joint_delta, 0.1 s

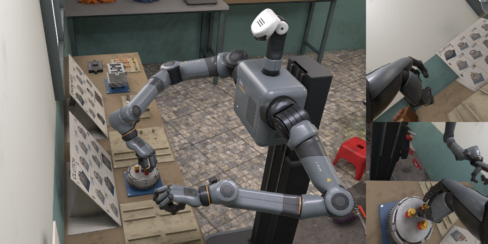R joints 65 40 -64 85 115 -79 -81, 517 -28 95, -3 5 -100, -65 76 6, 19, tips 17 29 123, 25 66 124, 6 65 124, -13 40 67. L joints -24 56 -3 129 -6 -19 57, 529 306 198, 64 -12 -76, -74 14 -66, 13, tips 17 -26 108, 26 -67 110, 6 -44 75, -13 -40 67. Torso joints 712. Base. Camera 731 1221 1154, -23 -80 -55, -97 25 4

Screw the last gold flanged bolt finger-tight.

R545408484382503344310496t500503499i500497500m500497500r500500500 L499501501502500500500500t500500500i500500500m500500500r500500499 B500500500
